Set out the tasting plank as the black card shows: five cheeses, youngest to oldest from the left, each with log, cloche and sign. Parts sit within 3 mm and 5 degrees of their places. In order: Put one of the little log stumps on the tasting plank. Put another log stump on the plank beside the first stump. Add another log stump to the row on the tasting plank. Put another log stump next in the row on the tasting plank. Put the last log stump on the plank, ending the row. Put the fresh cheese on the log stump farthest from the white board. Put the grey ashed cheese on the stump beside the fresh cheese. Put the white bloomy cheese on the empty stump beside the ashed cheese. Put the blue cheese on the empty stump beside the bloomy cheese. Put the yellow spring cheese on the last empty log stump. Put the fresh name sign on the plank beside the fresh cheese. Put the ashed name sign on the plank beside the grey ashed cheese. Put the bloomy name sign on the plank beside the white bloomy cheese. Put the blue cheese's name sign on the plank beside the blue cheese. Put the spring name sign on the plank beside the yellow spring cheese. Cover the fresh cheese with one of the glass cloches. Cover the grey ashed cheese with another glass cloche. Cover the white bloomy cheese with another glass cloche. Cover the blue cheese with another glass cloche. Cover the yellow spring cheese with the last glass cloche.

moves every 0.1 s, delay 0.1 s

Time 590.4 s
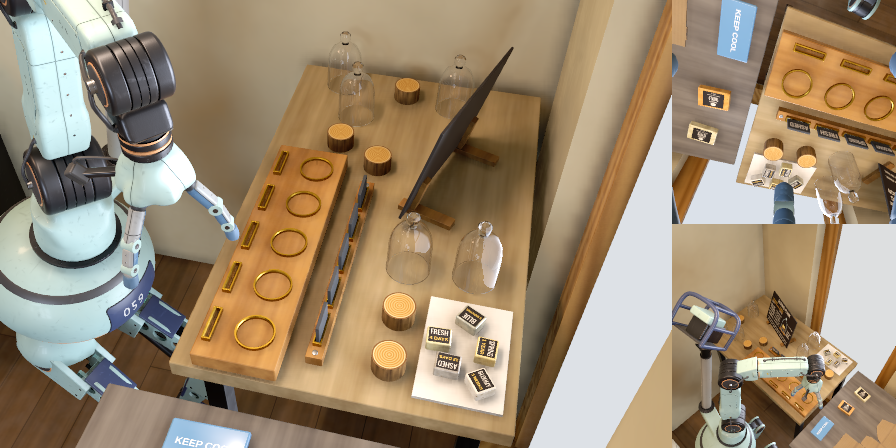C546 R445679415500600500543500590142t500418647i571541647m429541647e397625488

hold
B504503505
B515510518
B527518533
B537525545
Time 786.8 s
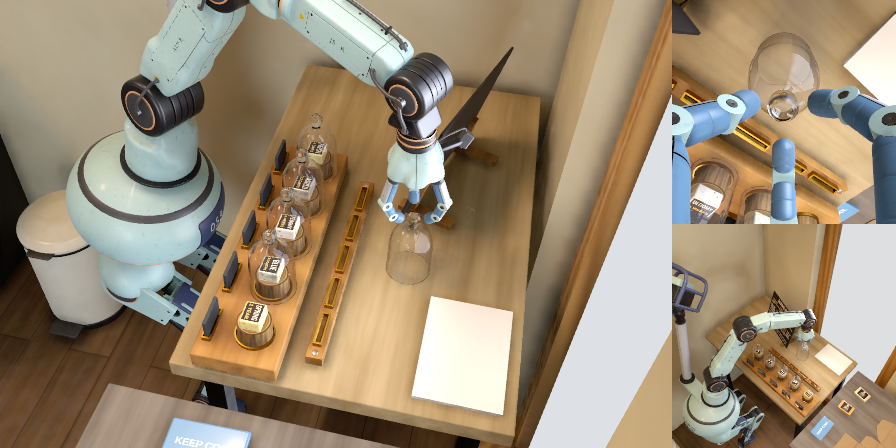C546 R533718466506600503493504400038t500473646i523514647m476513646e462639517

R500512500
R500509500
hold
hold
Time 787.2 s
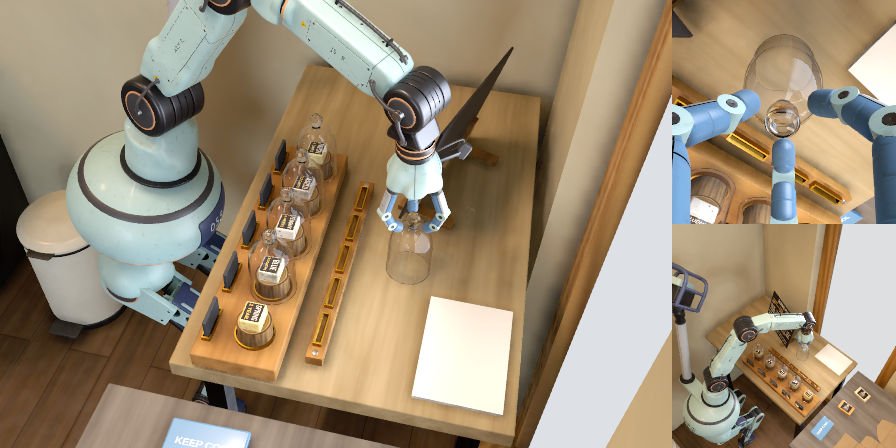C546 R533723466506600503493504400038t500473646i523514647m476513646e463640516

hold
Rt500511500i490494500m510495500
hold
Rt500512500i489494500m511494500
Rt500500499i498499499m501499499
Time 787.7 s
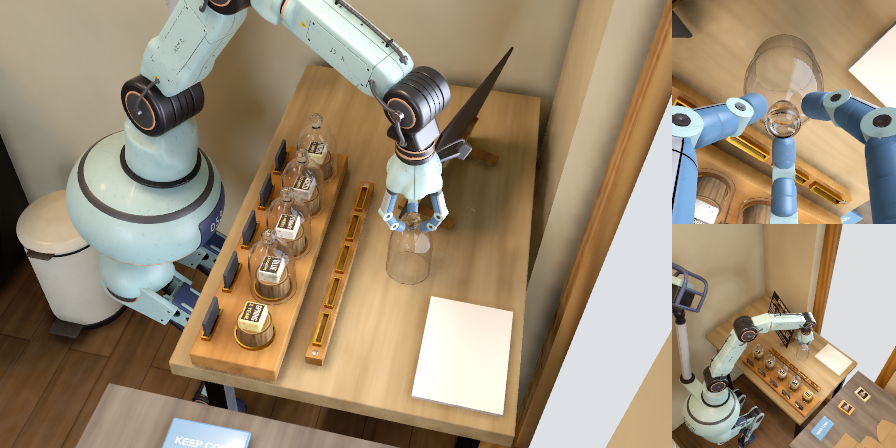C546 R533723466506600503493504400024t500480647i517510647m482510647e463640516

Rt500506496i491494494m507496495
Rt500512493i484490489m514492490
Rt500511495i487491492m512493493
R500499500m511494494
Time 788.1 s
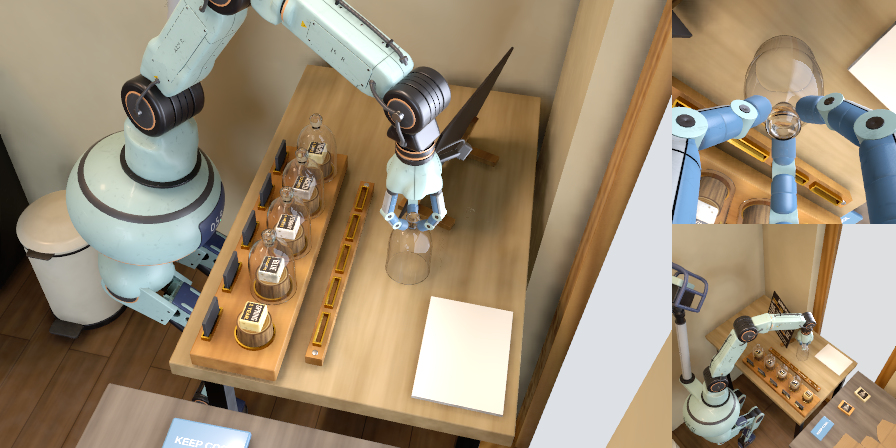C546 R533723466506600503493504400019t500482646i515509646m486508645e463640516

R500494500
R500486500
R498476499
R496468498
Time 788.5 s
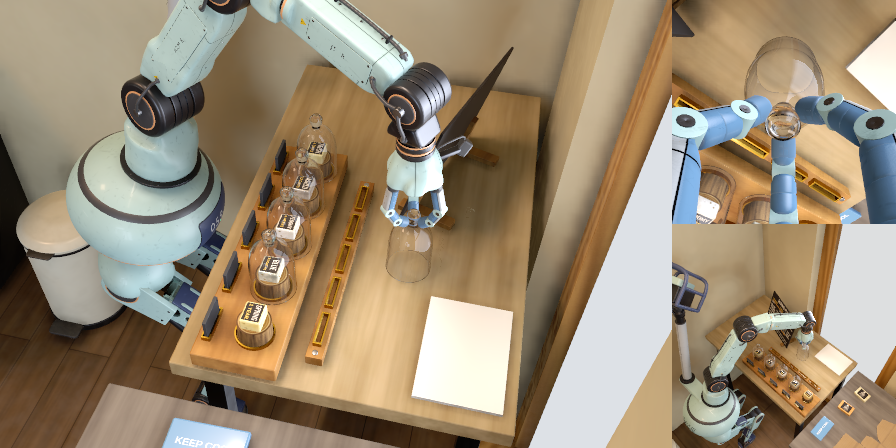C546 R533720466506600503493504400019t500482646i515509646m485508645e462639517

R493465496t500512494i486490491m513493493
R489465493500499500500t500514493i484489490m515492492
R485467491500498500500t500515492i483487488m516491490
R482471488500497500500
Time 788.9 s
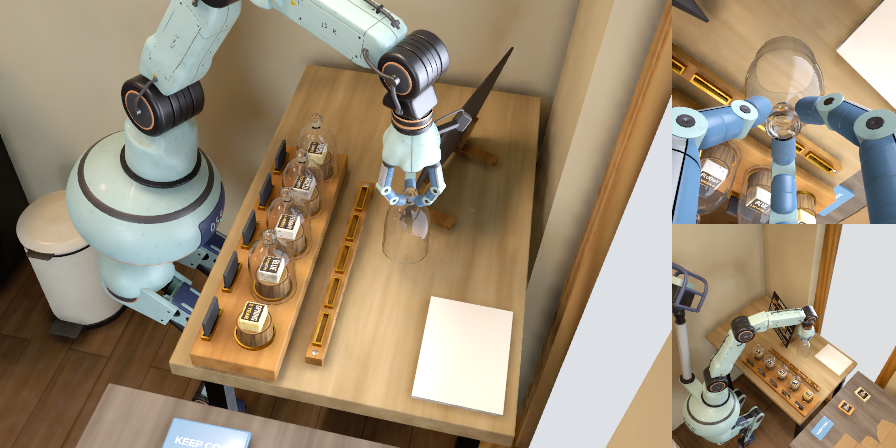C546 R529704463506600503494504400018t500482646i515509646m486508645e458637518

R478475486500497500500
R474479483500496500500
R471483481500495500500
R468486479500495501500
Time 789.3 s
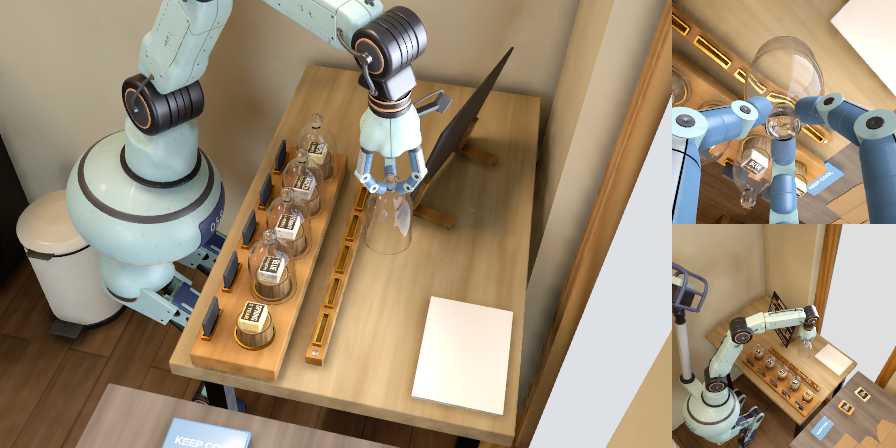C546 R518693456507600504500504400018t500482645i515509646m486508645e453635517

R462489476500494501500
R456490471499493500500
R454491470499492500500
R453491469500492501500
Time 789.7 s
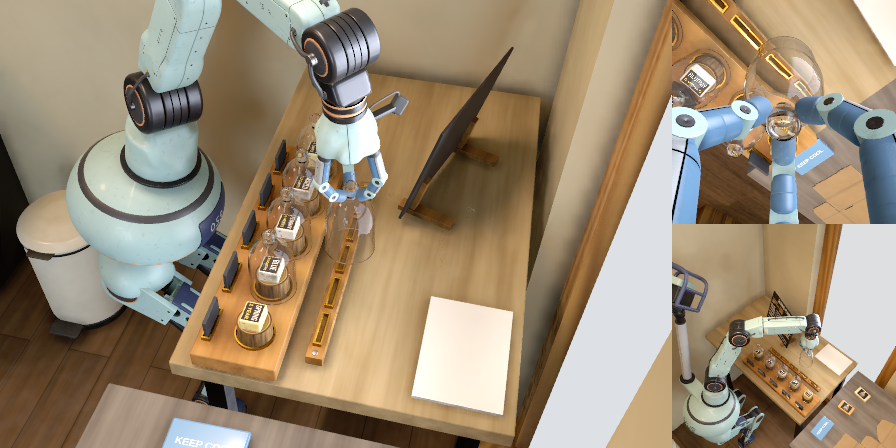C546 R503689447507600504508503400018t500482645i515509646m486508645e450634516

R454492470500492501500
R457496471500493501500
R461500475499494501500
R467505478499495500500
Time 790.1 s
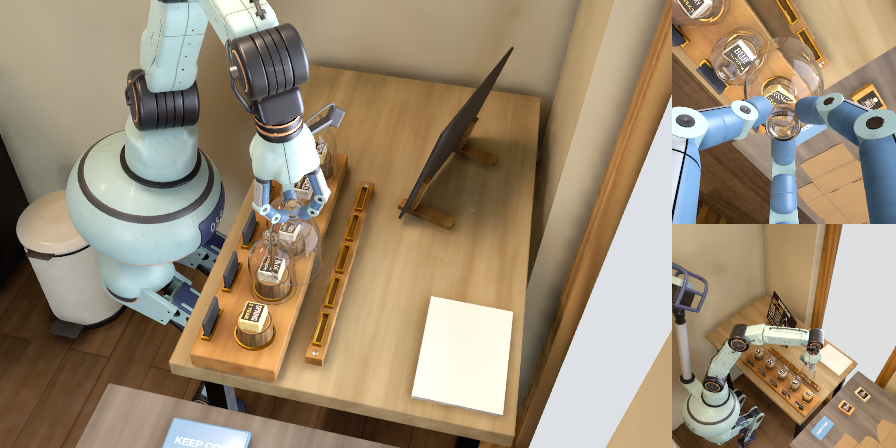C546 R480686432506600505521504402018t500482645i515509646m486508645e444634509

R473510482500496500500i484486488m515491491
R479516486500497501500
R485520490
R492521494500499500500
